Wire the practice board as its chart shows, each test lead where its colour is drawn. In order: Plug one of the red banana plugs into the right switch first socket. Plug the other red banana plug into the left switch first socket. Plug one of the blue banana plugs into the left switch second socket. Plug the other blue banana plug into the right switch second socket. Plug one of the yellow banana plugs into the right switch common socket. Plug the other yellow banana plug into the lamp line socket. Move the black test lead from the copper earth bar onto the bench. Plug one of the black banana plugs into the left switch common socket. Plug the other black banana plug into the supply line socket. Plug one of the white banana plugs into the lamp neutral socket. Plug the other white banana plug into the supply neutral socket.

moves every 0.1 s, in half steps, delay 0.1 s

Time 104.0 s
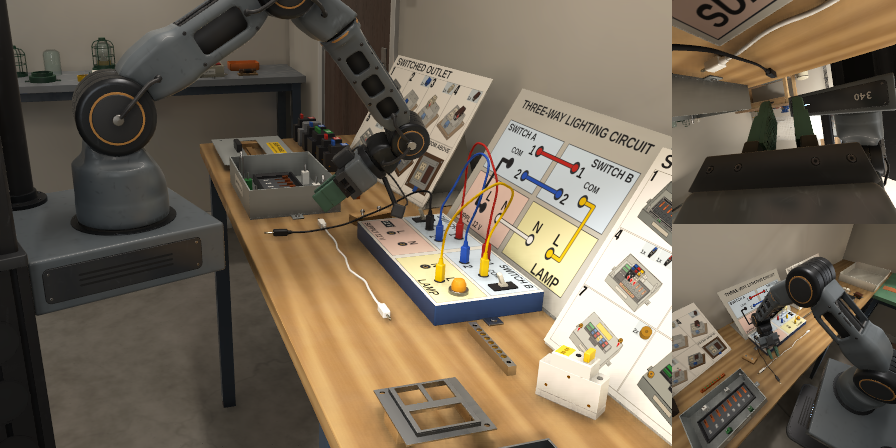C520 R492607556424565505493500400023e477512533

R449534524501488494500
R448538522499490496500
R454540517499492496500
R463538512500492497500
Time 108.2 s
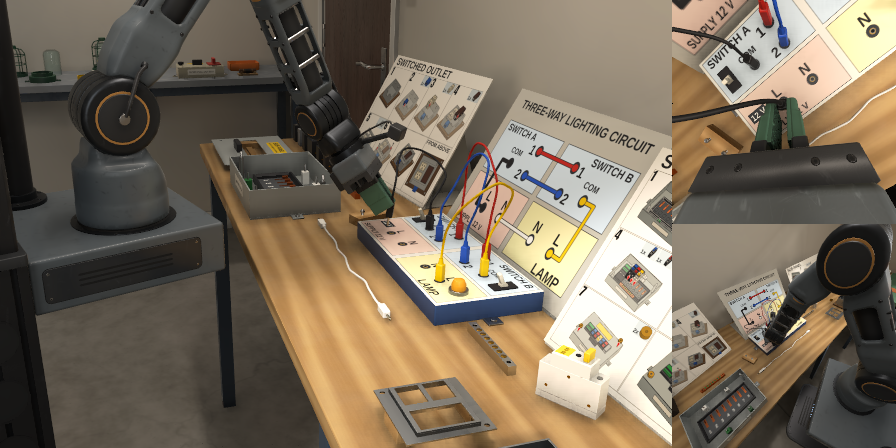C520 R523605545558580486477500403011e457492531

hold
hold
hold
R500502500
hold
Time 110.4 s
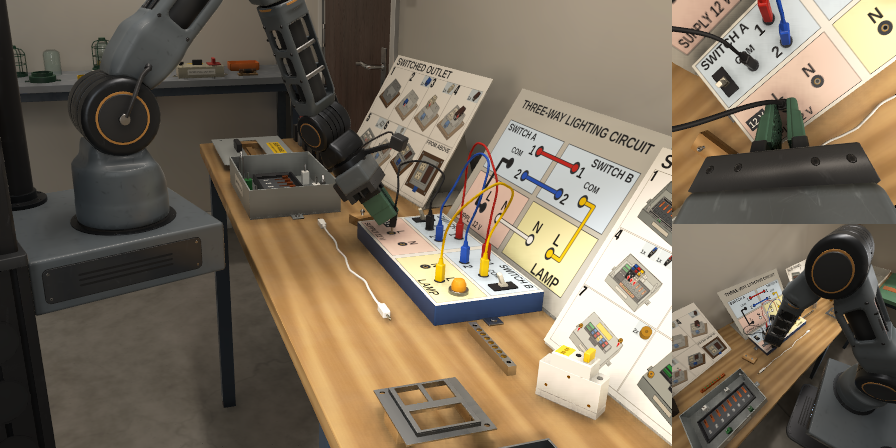C520 R524609546559579486477500403011e460495534

R496518501
R496522501
R497524500
R497526500
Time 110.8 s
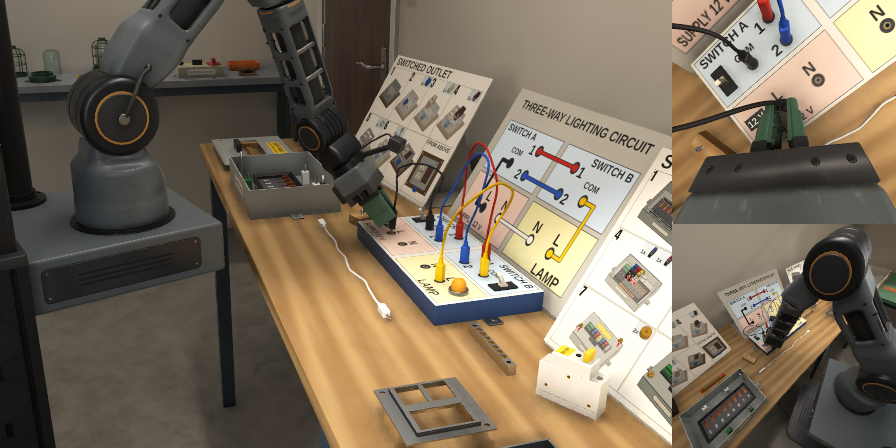C520 R524611546560578485477500403011e461496535

R501500502500500500500
R500498500501500504500
hold
hold
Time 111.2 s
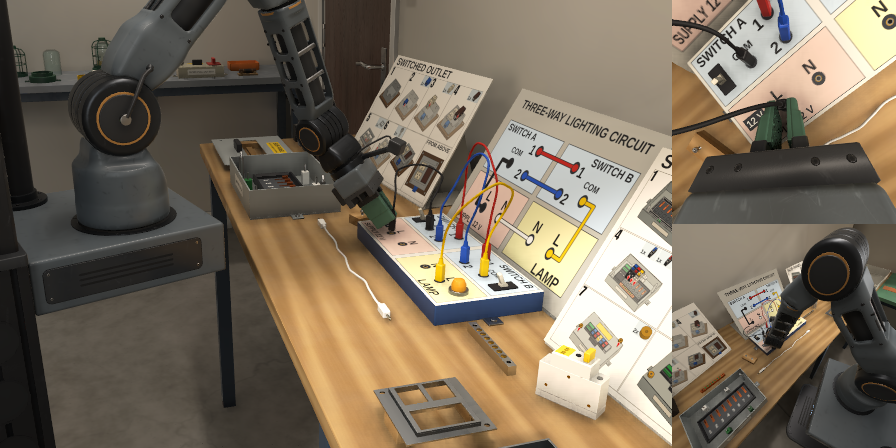C520 R524611546559579486477500403011e461497535

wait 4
R500500500501500502500
R500506500
R500510500
R500514500
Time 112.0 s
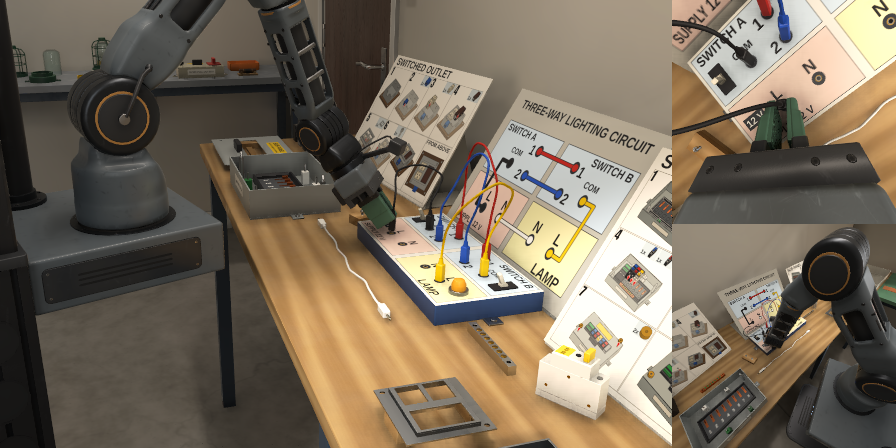C520 R524611546559579486477500403011e461497535

R500520500
R500524500501500504500
R500528500
R500530500
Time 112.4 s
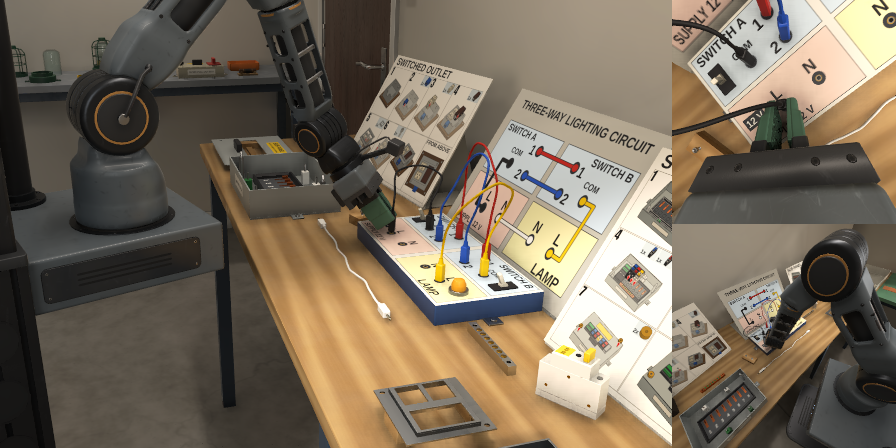C520 R524612546560578486476500403011e462497535

R500526500
hold
hold
R500514500501500504500
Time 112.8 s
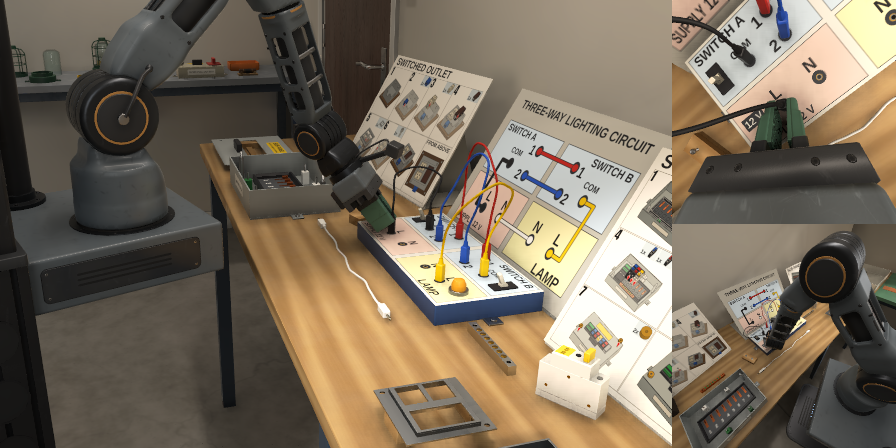C520 R524613546561578485476501403011e462498536

R500502500501500504512
R500500500
R500500500501500502500
hold
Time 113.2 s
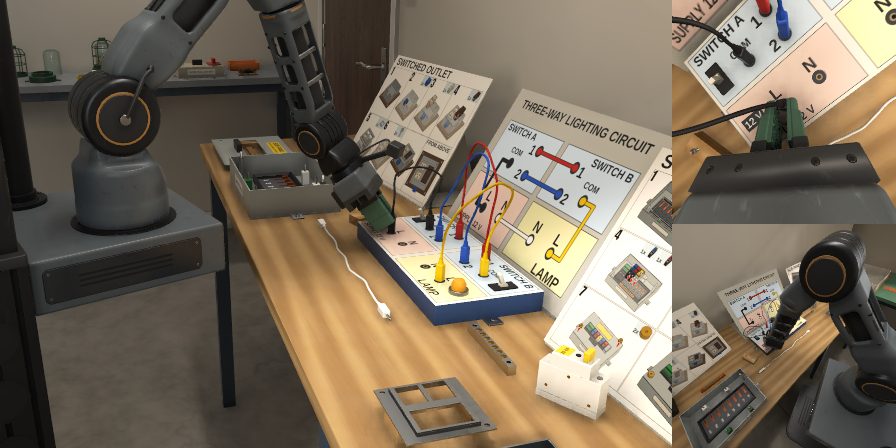C520 R524613546560579485476500403011e462498535

hold
hold
R497498500
R481490502
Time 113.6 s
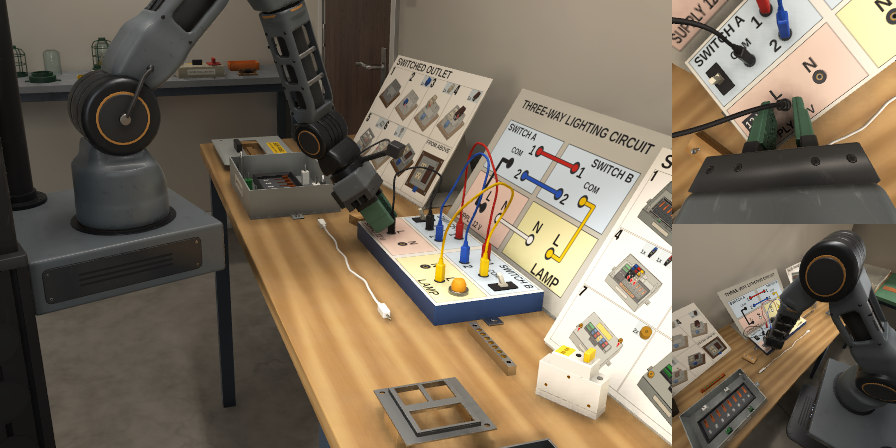C520 R524613546560579486476501403023e462497535

R464478507500500503500
R450466508502498512500
R449460504504498520500
R461466496506496526500
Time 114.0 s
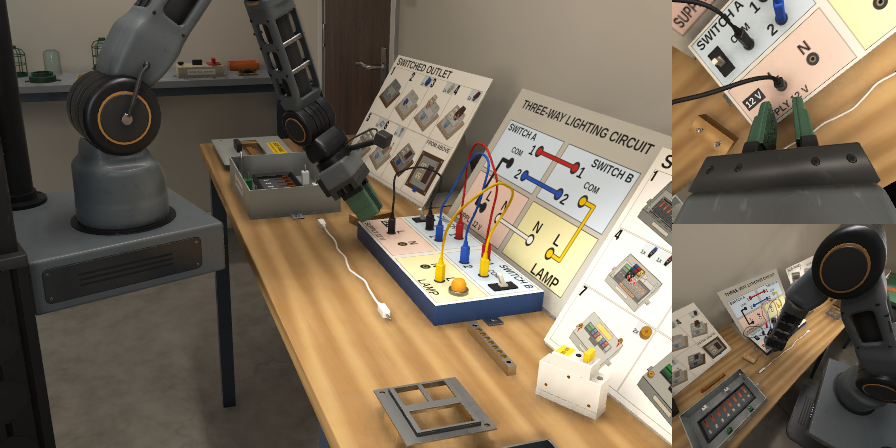C520 R515607547556582487477500403023e456493534

R474476490507494530500
R487486487506492529500
R493490488506490526500
R493492485505488525500
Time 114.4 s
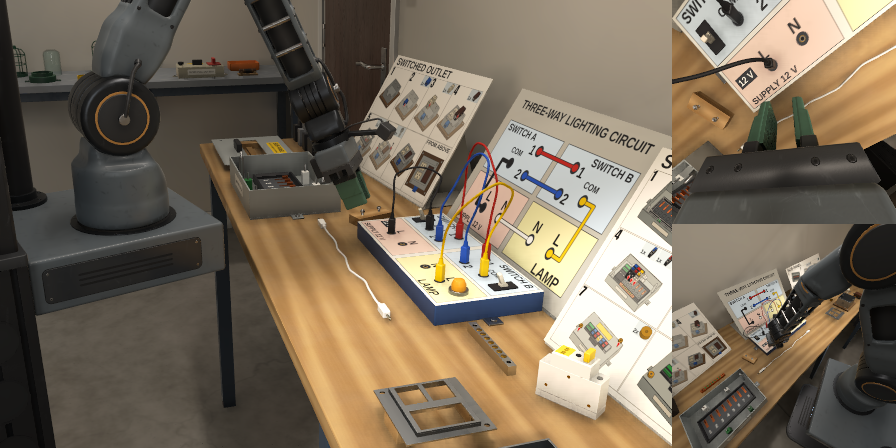C520 R510603545539592492481500402023e449487527

R493494482504484523500
R494496477504478523500
R493498472503470526500
R490502466502460527500
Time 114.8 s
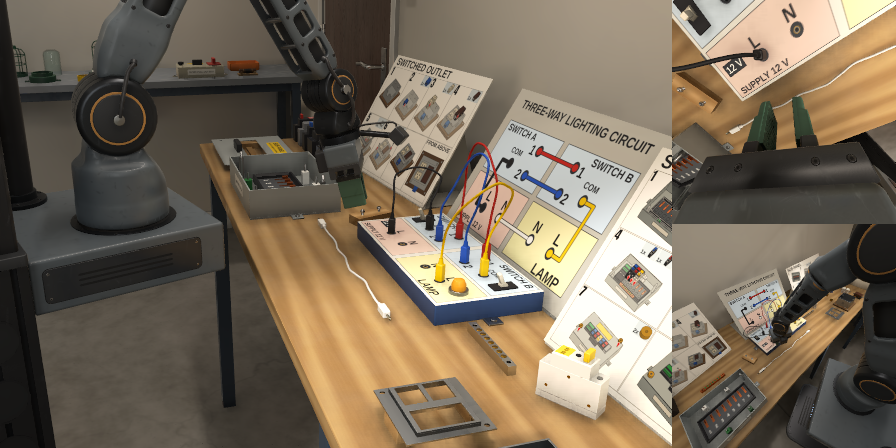C520 R509601540523597499494500400023e449486523

R491504461500452526500
R491506455498448523500
R493508454495448522500
R493508454492446522500
